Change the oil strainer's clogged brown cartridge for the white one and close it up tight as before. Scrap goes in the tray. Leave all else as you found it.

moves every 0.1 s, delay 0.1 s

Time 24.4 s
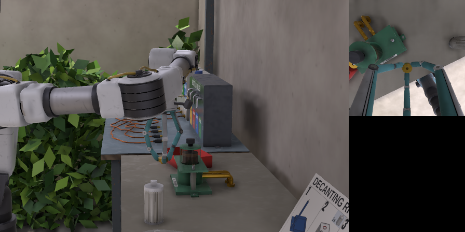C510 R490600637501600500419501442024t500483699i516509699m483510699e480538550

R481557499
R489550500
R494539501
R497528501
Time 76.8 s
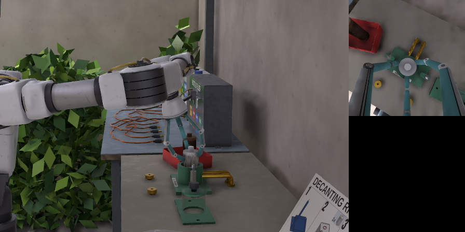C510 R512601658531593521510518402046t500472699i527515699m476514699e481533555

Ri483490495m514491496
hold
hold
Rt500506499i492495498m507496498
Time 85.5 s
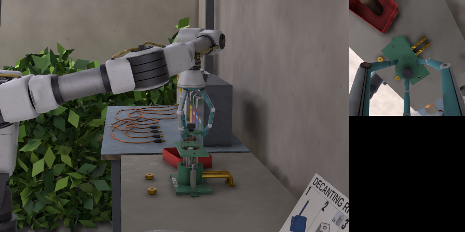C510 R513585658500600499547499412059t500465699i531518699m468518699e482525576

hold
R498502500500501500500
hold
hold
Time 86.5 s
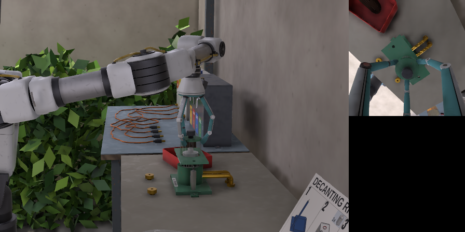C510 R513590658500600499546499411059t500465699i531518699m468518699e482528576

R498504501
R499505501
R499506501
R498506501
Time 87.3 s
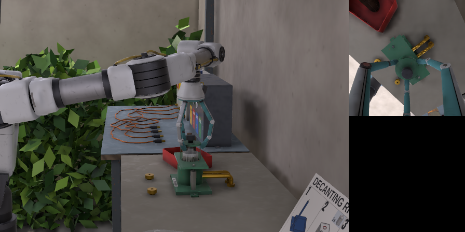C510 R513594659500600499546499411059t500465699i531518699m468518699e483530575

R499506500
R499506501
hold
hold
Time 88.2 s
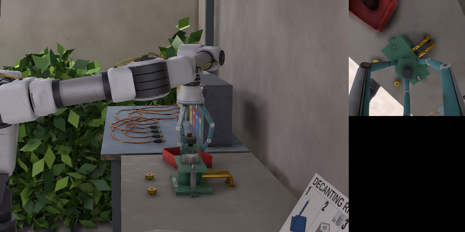C510 R513597659500600499546499411059t500466698i531518699m469519699e483531575

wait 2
R499499500t500508499i489493498m511493498
Rt500499500i500500501m500500501
Ri501500500m499500500
R499500501t500499500i501501500m499501500
Rt500499500i501501500m499501500
Rt500498500i502501500m498501500
Rt500492500i506503500m494503500
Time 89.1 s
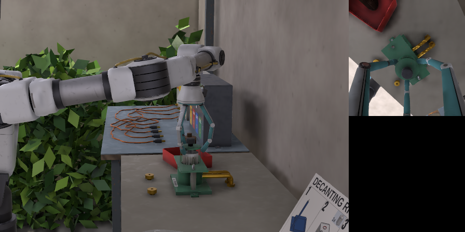C510 R513597658500600499546499411064t500463699i533520700m466520699e483531575

Rm495503500
Rt500495501
hold
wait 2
R498487501t500506500i495497500m505497500
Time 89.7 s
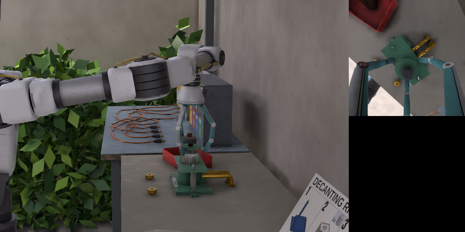C510 R513597659500600499546499411077t500455700i539523699m461523699e483531575

R497475501500501500500t500511500i490494500m510494500
R493460503500503500500t500512500i490494500m510494500
R485451506500506500500t500501500i499500500m501499500
R469454514500508500500t500508498i490494498m510494498
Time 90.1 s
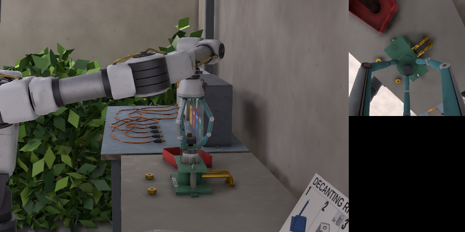C510 R512590659500600500545500411056t500466700i530517700m470517700e482529576

R454463520500510500500t500510497i488493497m512493497
R440479526500511500500t500501500i499499500m501500500
R435494528500512500500t500497501i502501501m498501501
R438515527500513500500t500499502i503502502m497502502
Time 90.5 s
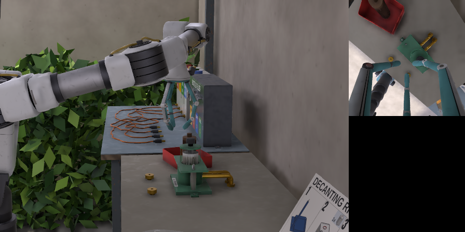C510 R499579665500600500535500406045t500470698i524514698m476514698e481522579

R445534524500513500500t500502501
R457552519500513500500
R468563514500512501500
R479568509500512501500
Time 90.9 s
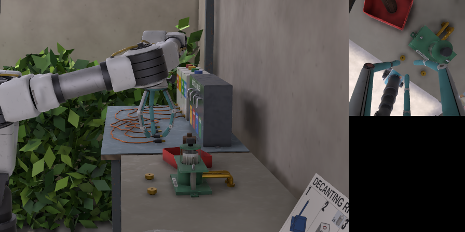C510 R484589672501600500522499403046t500471700i525515700m475515700e481524583

R487567505501511501500e506533501
R492559503501509500500e504526501
R495547501e503521500
R497530501e502515500
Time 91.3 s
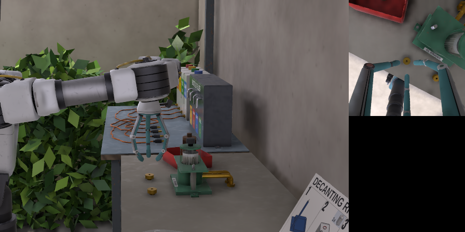C510 R479609673500600500511500401045t500471700i525515700m475515700e483533585

R498515501500501500500
hold
R499501500
hold
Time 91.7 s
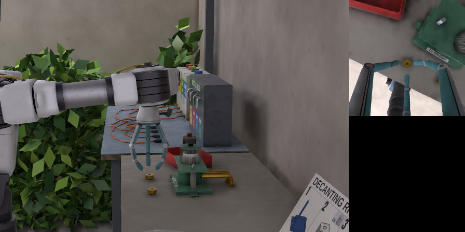C510 R479615674500600500510500400045t500471700i525515700m475515700e483537585

hold
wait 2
R500508501
R501516501
R501522501
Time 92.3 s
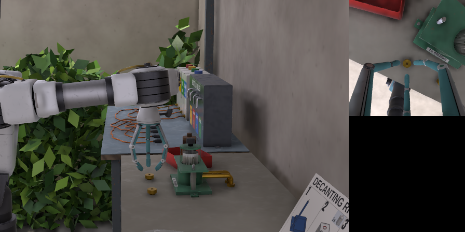C510 R479616673500600500510500400045t500471700i525515700m475515700e483537585

R501521501
R500515500
R499508500
hold
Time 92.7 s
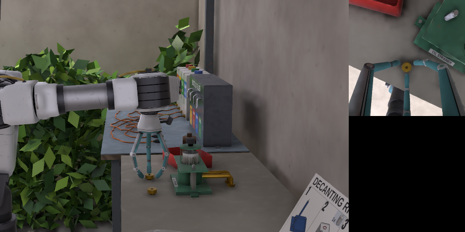C510 R480622673500600500510500400045t500471700i525515700m475515700e483541585

hold
hold
Rt500504500i497498500m503498500
R499499501t500506500i495497500m504497500
Rt500506500m505497500
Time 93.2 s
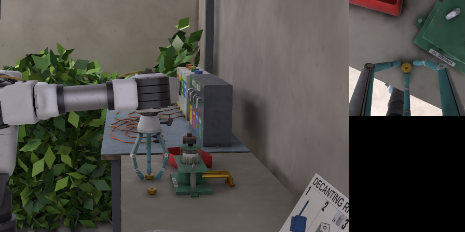C510 R480623673500600500510500400041t500474700i523514700m477514700e483541585

Rt500506500i495497500m505497500
Rt500506500i496497500m505497500
Rt500506500i496497500m505497500
Rt500501500i495497500m501500500
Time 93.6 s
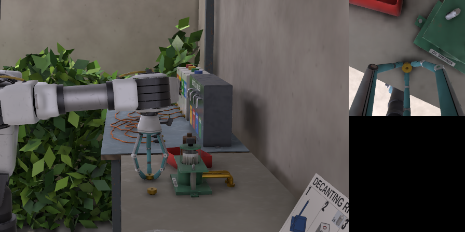C510 R480623673500600500510500400028t500481700i518510700m482510700e483541585

Rt500504499i496498499m504497499
Rt500509497i490494496m511493496
Rt500512496i488493495m514492495
hold
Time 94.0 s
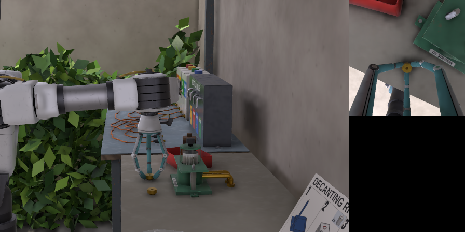C510 R480623673500600500510500400025t500482700i516509700m483510700e483541585

hold
hold
Rt500509497m514492495
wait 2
R499489501
R499477501
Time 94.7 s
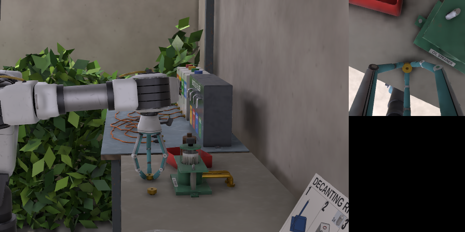C510 R480623673500600500510500400025t500483699i516510699m483510700e483541585

R501460501
R503448501
R509439502
R517436503t500511497i486491495m515490494
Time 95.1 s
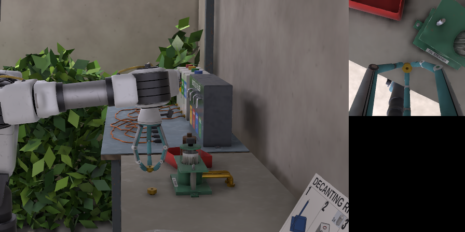C510 R480614673500600500510500400025t500483699i516510699m483510700e483537585

R531443505499499500500t500512496i485490494m517489493
R543453507t500514496i483489493m518488493
R555469508m518489493
R561483509
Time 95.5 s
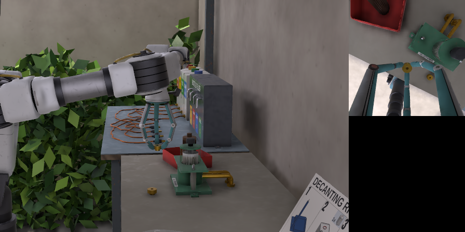C510 R488596674500600500510500401024t500483699i516509699m483510699e482528586

R558496508
R550506507
R534515504
R519520502
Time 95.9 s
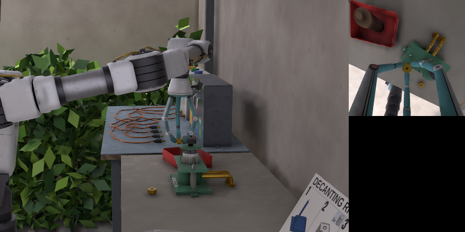C510 R506593677499600499511499401024t500483699i516509699m483510699e481528592

R507517501
R502511501t500511496i486491494m516491494
Rt500509498i488493496m513492496
hold
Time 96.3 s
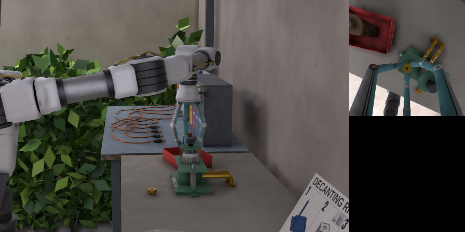C510 R511598677500600499511499401024t500483699i516509699m483510699e481532594

hold
Rt500510497m513492495
hold
R498501500
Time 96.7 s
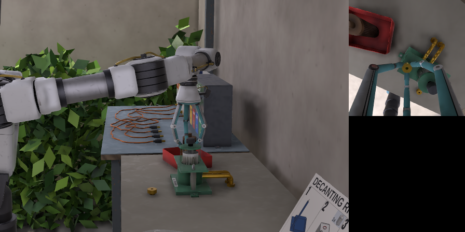C510 R511599677500600499511499401025t500482700i516509699m483510700e481532594

R499503500
R499505500
R499505501
R498506501
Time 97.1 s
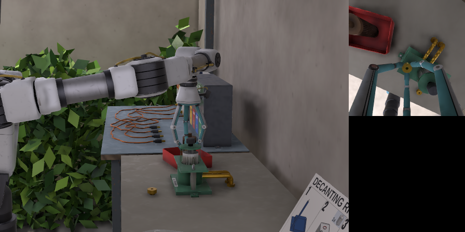C510 R511600677500600499511499401025t500482700i516509699m483510699e481532593

R498506501
R499506501
R499506501
hold
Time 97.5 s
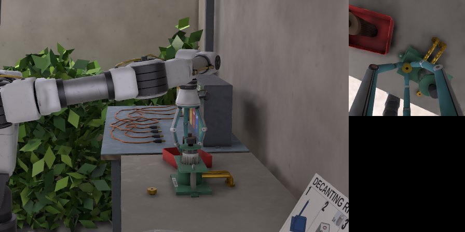C510 R511602677500600499511499401025t500482700i516509699m483510699e481533593

hold
Rt500511497i487491495m516491495
R499499501t500512496i485490494m518490494
Rt500513496i485489494m518490493
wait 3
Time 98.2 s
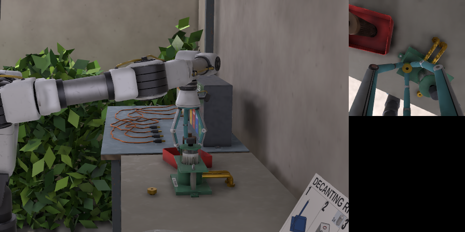C510 R511603677500600499511499401026t500482699i516510699m482510700e481534593

hold
Rt500509497i489493496m513493496
Rt500502499i497498499m504498499
Rt500499500i501500500m499500500
Rt500499500i501500500m499501500
Rt500498500i502501500m499501500
Rt500498500i502501500m499501500
Rt500493500i505503500m495503500
Rt500491500i506503500m493504500
Rm496502500
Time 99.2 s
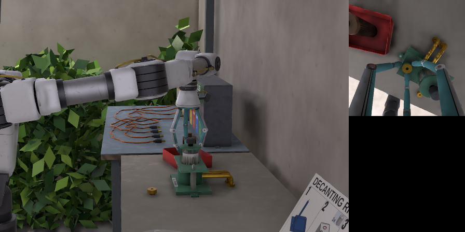C510 R511603677500600499511499401037t500476699i521513699m478513700e481534593

Ri503501500
hold
R499499500
R501500498501501500500
R513500493
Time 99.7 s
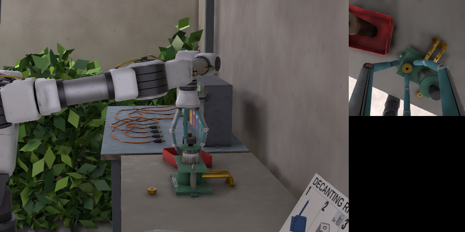C510 R511603677500600500511500401045t500471699i525514699m475515700e481534593

R522500493
R521500511
R507500530
R479499536
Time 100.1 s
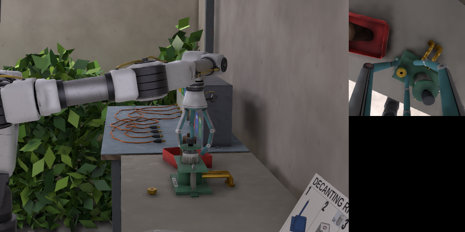C510 R517603676499600501510501400046t500471699i525514699m474516700e481534593

R457499525
R449499497m503483499
R460499469m506485498
R491499450m501498499
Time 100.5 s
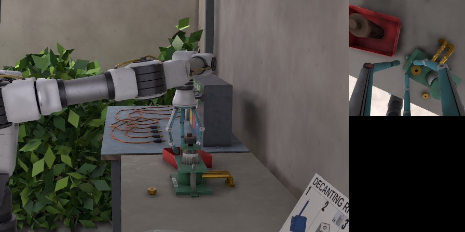C510 R507603683500600500510500401046t500471699i528513700m475514700e480534599

R518499450i493503499m499501500
R540499471i482513499
R548499503i493504499
R539500533499501499500t500507499i499501500m500501500
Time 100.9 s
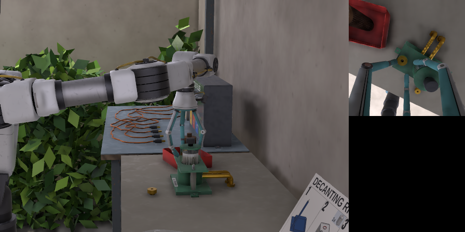C510 R510603671500600501511501401052t500460701i524515699m475514699e483534585

R515501548t500514498
R477499546t500504499
R453498528t500499500
R447499498m501490500
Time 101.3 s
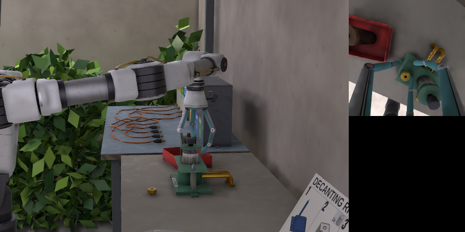C510 R516603681500600499510499400050t500473699i525514699m479532699e480535599

R457498472m502483499
R489499452m500494500
R517500450i493502500m498497500
R539500472i485505499
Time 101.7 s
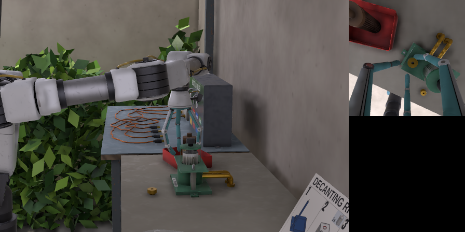C510 R506603675502600501510500401051t500471699i536511700m476514699e482534590

R549499503i494502499
R539500534t500507499i498502500
R515501548t500514498
R477499546t500504500
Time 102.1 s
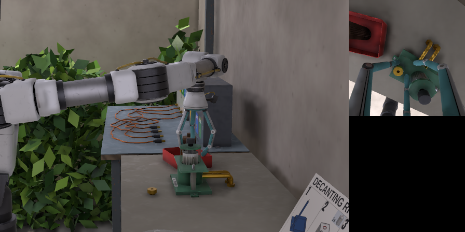C510 R518603675500600501510501401045t500471699i525514699m475514699e482535591

R453498528t500499500
R447499498m498485499
R458499472m501479499
R489499452m501496500
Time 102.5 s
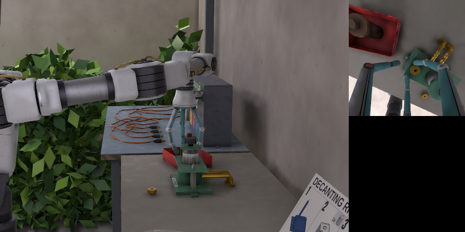C510 R507603682501600500510500401047t500471699i528513700m474515699e480535598

R517500450i493502499m501501500
R539499472i485506499
R549499503i493503499
R540500534i498503500
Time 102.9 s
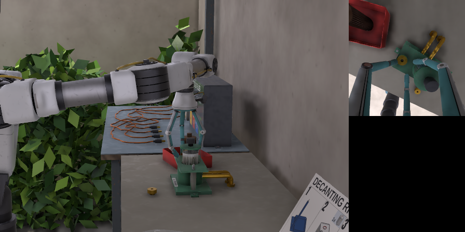C510 R510603671500600501511501401052t500461701i526512699m475514699e483535584

R515501548t500514498i500502500
R477500546t500504500
R453498528t500500501m500498500
R447499498m498485500e505494477
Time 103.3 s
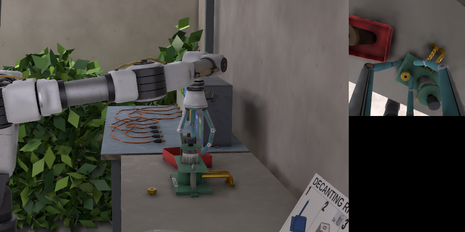C510 R516603681500600500510500400051t500473699i525515699m479532699e480536599

R457499472t500499500m499478500
R489499452m501496500
R517500450i492502500m500501500
R539499472i484504499
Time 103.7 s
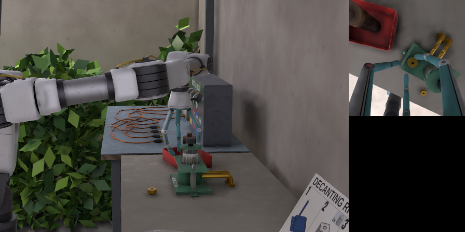C510 R506603675501600500510500401050t500471700i535512700m475512700e482534590

R549499504i494501500
R540500534i498502500
R516501548t500514498i500502500
R477499546t500504499
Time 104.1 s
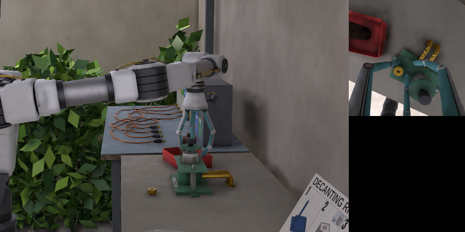C510 R518604675500600501510501401045t500470700i524514699m475514700e482535591

R453498528t500500499
R447498498t500498500m501490499
R458498472m504484499
R490499452m500495500
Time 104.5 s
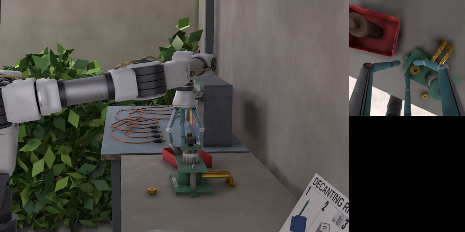C510 R507604682501600500510500401047t500471699i529513700m476518699e480535598

R517500451i492502499m498497500
R539499472i484505499
R549499503i494502499
R540500534t500506499i498502500
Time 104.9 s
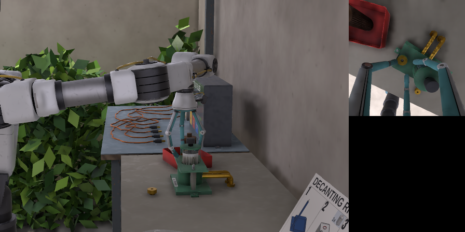C510 R508603671500600501511501401049t500465700i526512699m475514699e483535584

R515501548t500514498i500502500
R477500546t500504500
R452498528t500500501
R447499498m501490500
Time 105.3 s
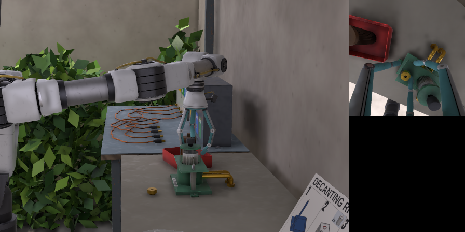C510 R516604681500600499510499400050t500473699i524515699m478532699e480535599

R458499472t500499500m503484499
R490499452m500495500
R517500451i492502500m498497500
R539499472i484505500
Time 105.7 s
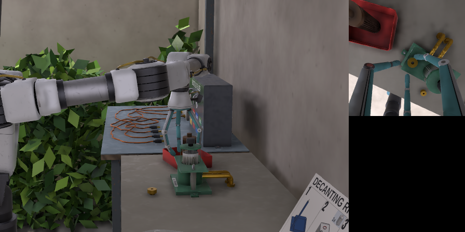C510 R506604675501600500510500401050t500471700i535512700m476514699e482534590

R549499503i494502500
R540500534i498502500
R516501547t500513498i500502500
R479500542i501500500
